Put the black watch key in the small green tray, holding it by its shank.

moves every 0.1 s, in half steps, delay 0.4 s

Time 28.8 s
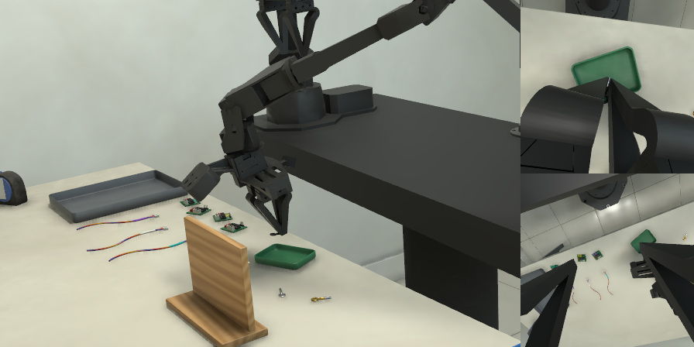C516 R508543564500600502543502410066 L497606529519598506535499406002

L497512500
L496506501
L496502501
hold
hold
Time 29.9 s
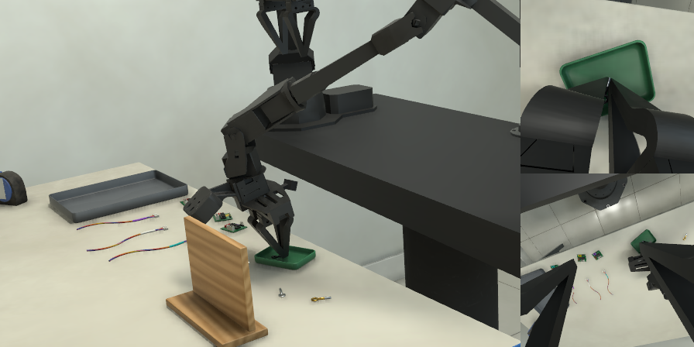C516 R508543564500600502543502410066 L497614529519598506535499406002

L498470497
L498452497
L497430500
L497398502
L498372507
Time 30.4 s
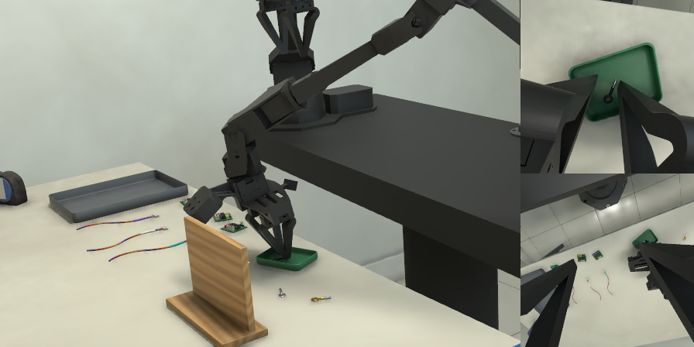C516 R508543564500600502543502410066 L497614529519598507535500406022

L502366509
L504372512
L504392512
L501412512
L496432508
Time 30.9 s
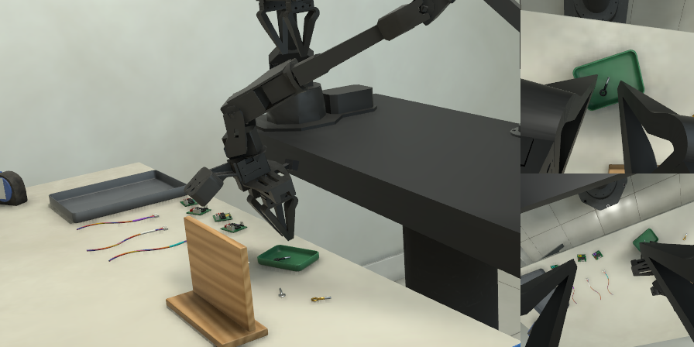C516 R508543564500600502543502410066 L499602529521598506535498406022

hold
hold
hold
hold
hold
